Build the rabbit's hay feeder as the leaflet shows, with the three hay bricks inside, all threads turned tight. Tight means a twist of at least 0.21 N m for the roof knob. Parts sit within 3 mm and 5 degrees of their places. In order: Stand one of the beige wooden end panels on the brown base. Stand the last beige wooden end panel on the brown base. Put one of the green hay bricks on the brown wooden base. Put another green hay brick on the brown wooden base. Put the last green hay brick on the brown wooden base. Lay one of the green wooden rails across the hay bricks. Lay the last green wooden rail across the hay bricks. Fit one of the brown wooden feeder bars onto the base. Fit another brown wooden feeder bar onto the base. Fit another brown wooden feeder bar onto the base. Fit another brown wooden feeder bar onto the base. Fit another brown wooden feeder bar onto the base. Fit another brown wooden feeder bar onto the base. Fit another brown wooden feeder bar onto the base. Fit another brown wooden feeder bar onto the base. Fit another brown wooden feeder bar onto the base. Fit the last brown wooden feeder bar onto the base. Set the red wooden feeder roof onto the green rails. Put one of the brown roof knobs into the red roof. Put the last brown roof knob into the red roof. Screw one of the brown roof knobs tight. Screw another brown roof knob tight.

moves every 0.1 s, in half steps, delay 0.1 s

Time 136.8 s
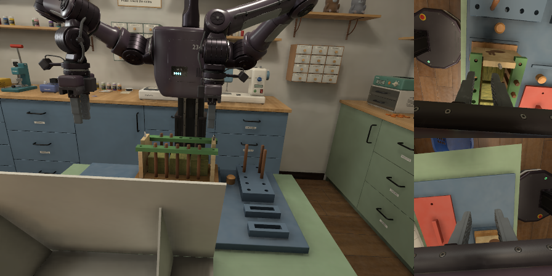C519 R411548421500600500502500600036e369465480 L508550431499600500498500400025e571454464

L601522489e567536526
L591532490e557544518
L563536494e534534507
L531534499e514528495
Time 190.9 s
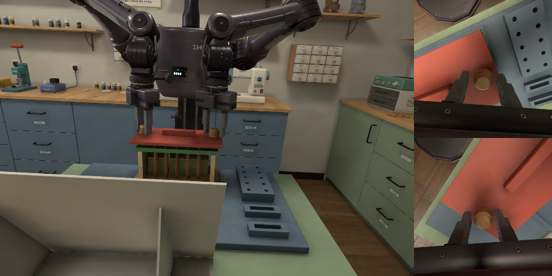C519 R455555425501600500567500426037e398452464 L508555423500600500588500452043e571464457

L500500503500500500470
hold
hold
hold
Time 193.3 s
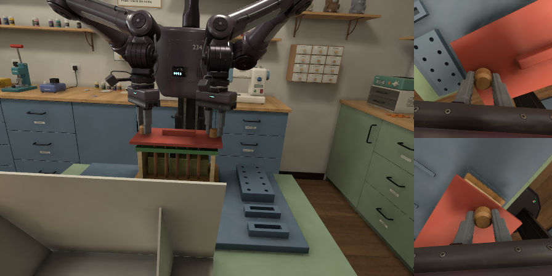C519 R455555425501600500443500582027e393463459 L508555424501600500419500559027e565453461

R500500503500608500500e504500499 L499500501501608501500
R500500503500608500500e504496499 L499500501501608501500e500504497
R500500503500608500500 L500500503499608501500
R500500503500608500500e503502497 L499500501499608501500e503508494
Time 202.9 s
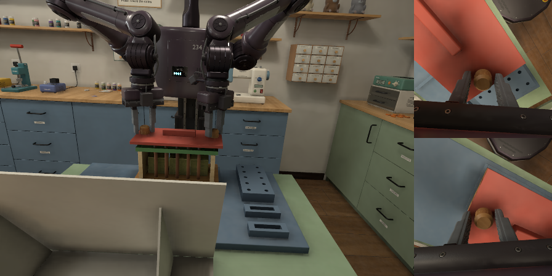C519 R455556425500600500581500558037e392464459 L508555424500600500562500578037e563451462

R499500501500392500500 L499498501500392500500
R500498503499392501500 L500498503500392500500
R500498503499392501500e514480506 L500500503500394500500e506520489
R500498503500392500500 L501500501500394500500
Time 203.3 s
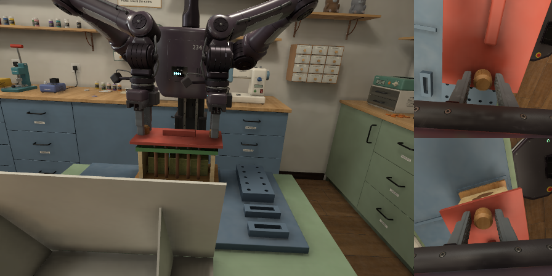C519 R455556425500600500511500599037e394460460 L507555423500600501484499599037e567456460

R501498501500392500500e514478506 L500498503500392500500
R500498503500392500500 L500498503500392500500
R500498503500392500500 L500500503500392500500
R500500503500392500500e518480508 L500500503501392499500e502518490
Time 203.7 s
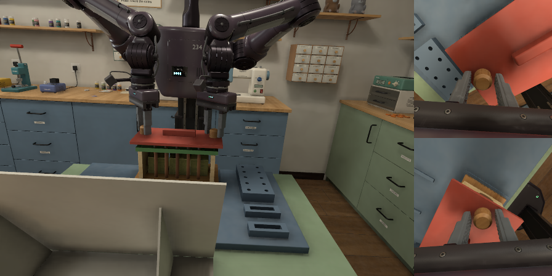C519 R455556425500600500434500575037e397455462 L508555423499600500416499554037e570461458

R499500501499394501500e508492503 L500498503501394499500
R499498501497394500500 L500498503499394499500e496506496
R500498503500392500500e503500497 L499498501499392499500e494498497
R500498503500392500500 L499498501500392500500
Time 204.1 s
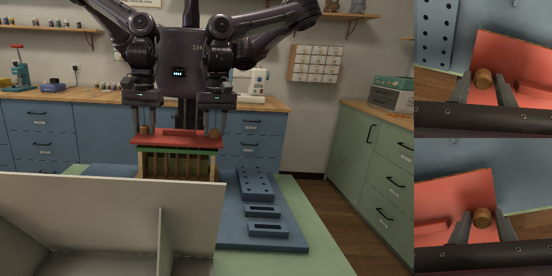C519 R455556425500600500400500502037e399452464 L508555424500600500403500475037e570464457

R500500500500392500500e500506494 L501500501500392500500e496498498
R501498501500392500500 L501500501500392500500
R500498503500392500500e500506497 L500498503500394500500e496502496
R500498503499392501500e499506496 L500498503500392500500e492494500
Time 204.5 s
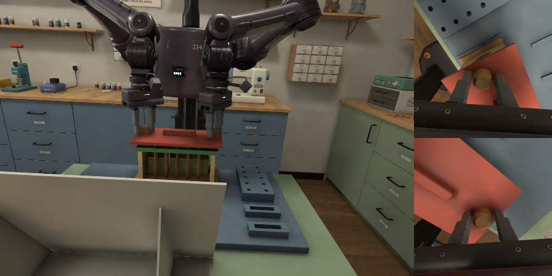C519 R455556425500600500432500427037e399452464 L508555423500600500453500412037e571464457

R499500501500392500500 L500498503501392499500
R499500501500392500500e503502497 L500498503500392500500e494502497
R501498501500394500500 L500500503500392500500e494496500
R500498503500392500500e502504496 L500498503500394500500
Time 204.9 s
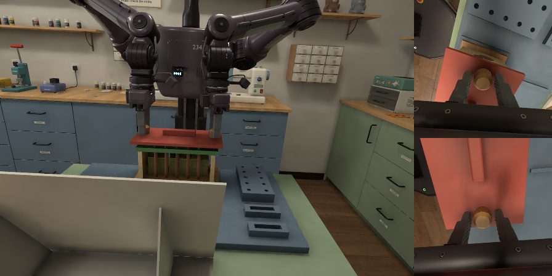C519 R455556424500600500508500400037e399452464 L508555423500600500534500406037e570463457

R500498503500400500500 L500498503500402500500e499506496
R500500503500438500500 L499500501500438500500
R500498503 L499500501500478500500
hold
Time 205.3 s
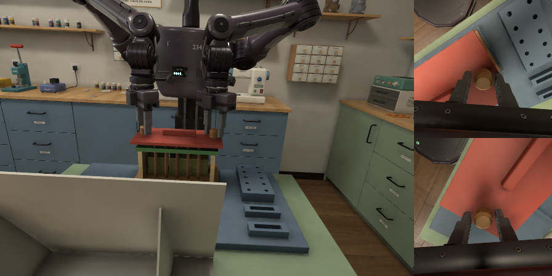C519 R455556425500600500562500421037e399451464 L508555423500600500580500440037e570464457

R499498501500500500463 L500498503500500500463
hold
R500500503
hold
hold
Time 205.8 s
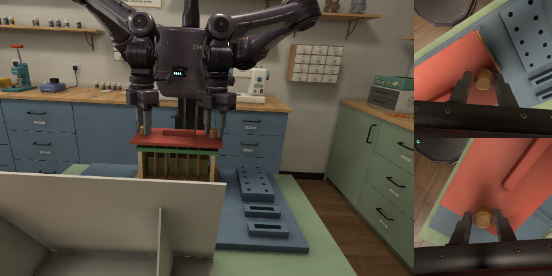C519 R455556424500600500562500422028e399451464 L507555423500600500581500441037e570464457

hold
R500498503500508500500 L500500503500508500500
R500500503500546500500 L500500503500548500500e493490501
R500500503499588499500 L500500503500588500500
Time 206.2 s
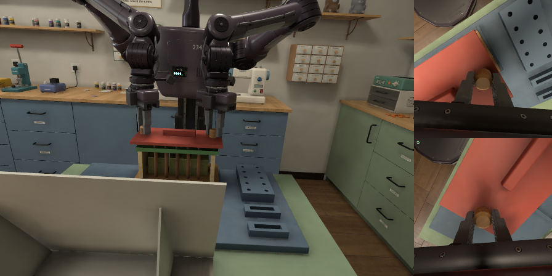C519 R455556425500600500560500420027e399451464 L508555423500600500579500439027e570464457

R500500503499606499500 L500500503500604500500e488482505
R500500503500608500500 L500500503500608500500
R501500501500608500500 L500500503499608501500e487480507
R500500500499608499500 L500500503499608501500
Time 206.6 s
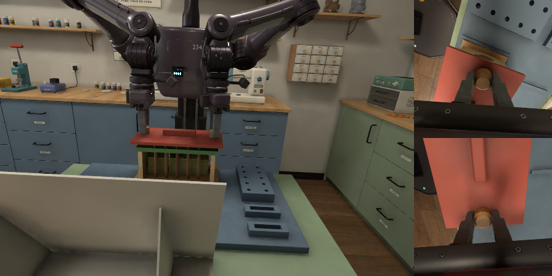C519 R455556425500600500490500401027e396456462 L508555424500600501516501401027e569460458

R500500500499608499500 L500500503499608501500
R500500500500608500500 L499500501499608501500e484480506
R501500501500606500500 L499500501499608501500
R499500501500606500500e496516493 L499500501499608501500e490492504
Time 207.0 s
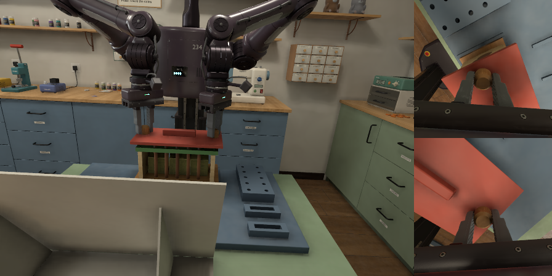C519 R455556425500600500419500441027e394461460 L508555424500600501438501422027e566455460

R499500501500608500500 L499500501499608501500e494500500
R500500500500608500500e501502499 L500500500499608501500
R500500500500608500500e504498499 L500500500499608501500e500502497
R499500501500608500500e502504496 L499500501499608501500
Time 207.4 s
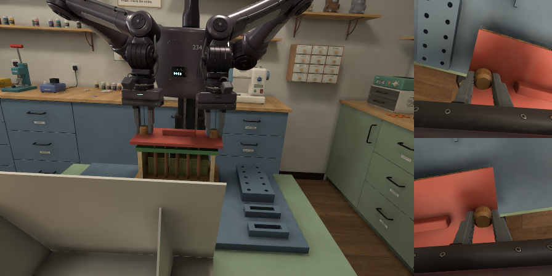C519 R455556425501600500402501519027e393464459 L508555424501600501400501493026e564452461

R499500501500608500500e503498500 L499500501500608503500e503504497
R499500501500608500500 L499500501500608503500
R499500501500608500500e504500499 L499500501500608503500e503508494
R499500501500608500500e507494499 L499500501500608500500
